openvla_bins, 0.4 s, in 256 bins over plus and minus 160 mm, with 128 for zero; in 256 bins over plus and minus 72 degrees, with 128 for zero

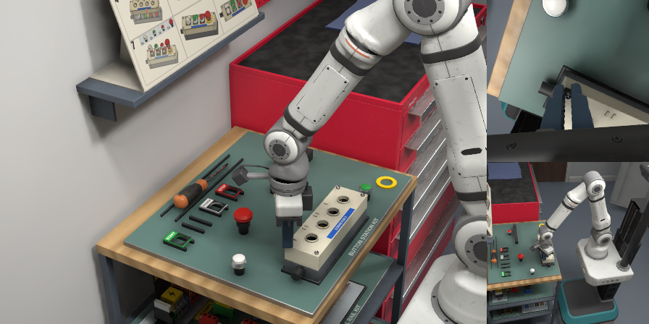R 84 147 1446, 2 84 55, -1 -55 84, 7. Base. Camera 1799, -3 -84 -54

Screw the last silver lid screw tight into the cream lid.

128 128 128 128 125 126 51 128 128 128
